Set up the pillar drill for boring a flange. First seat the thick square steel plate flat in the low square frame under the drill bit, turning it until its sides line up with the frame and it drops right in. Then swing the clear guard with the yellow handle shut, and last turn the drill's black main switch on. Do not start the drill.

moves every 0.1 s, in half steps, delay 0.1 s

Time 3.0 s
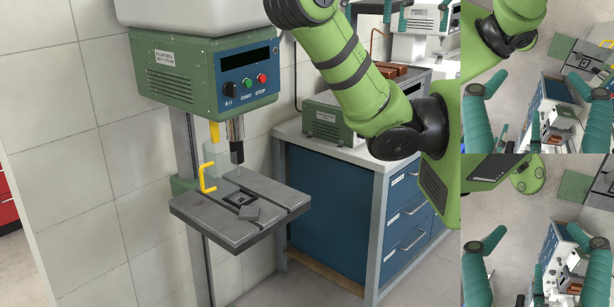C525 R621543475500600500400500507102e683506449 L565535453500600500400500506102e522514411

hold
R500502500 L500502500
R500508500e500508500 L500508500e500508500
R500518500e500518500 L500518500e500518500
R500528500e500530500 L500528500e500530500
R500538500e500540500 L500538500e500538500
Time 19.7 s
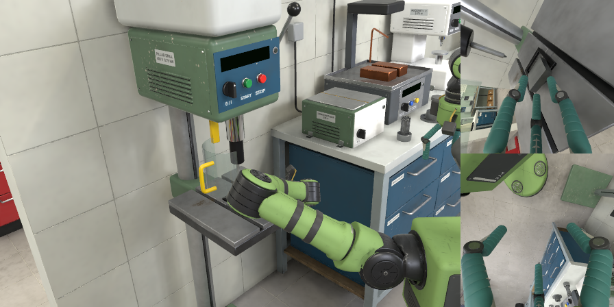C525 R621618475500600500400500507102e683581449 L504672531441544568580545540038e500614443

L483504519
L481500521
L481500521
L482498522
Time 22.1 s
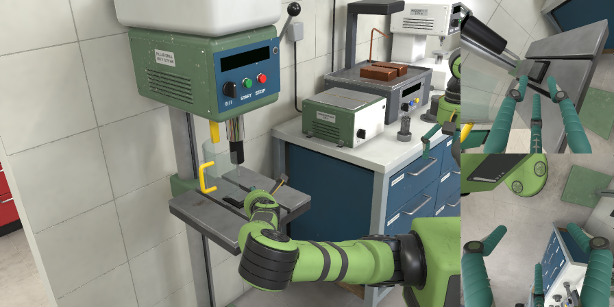C525 R621618475500600500400500507102e683582449 L503657508498531595596528493038e507621384

L436432406522548476500e540462476
L404430423516540476500e515442524
L383432443509528478500e489446558
L368438463502520479500e466466577
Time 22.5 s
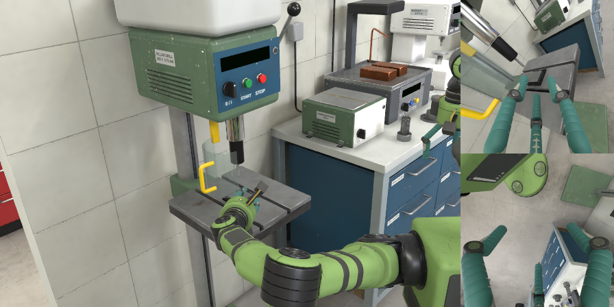C525 R622618475500600500400500507102e683582449 L493647492527518594594517470038e512615383

L360444478498514480500e454478594
L369450490496510482500e445498599
L383456501496508484500e446508603
L415468515497506489500e457514588
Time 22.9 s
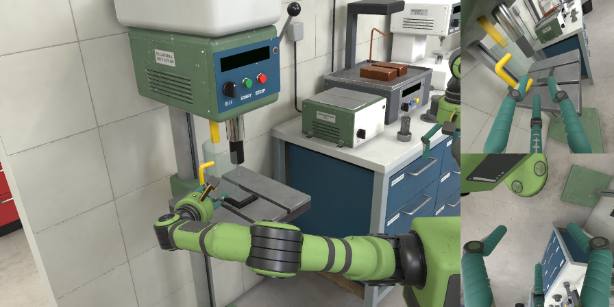C525 R621618475500600500400500507102e683581448 L473639487537516592592506462038e506612394

L444480525499502493500
L472488526500500494500
L488494520
hold
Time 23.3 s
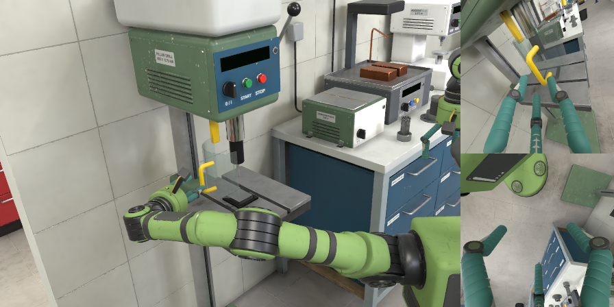C525 R621618475500600500400500507102e683581448 L462635490541515590591500459038e500614407

hold
hold
L500500503
L507502513
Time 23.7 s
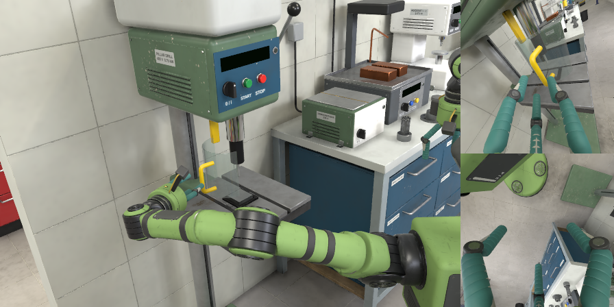C525 R621618475500600500400500507102e683581449 L461634491541514590591500459038e499615408

L513504526501500501500
L519506537
L522508543501498501500
L520508539
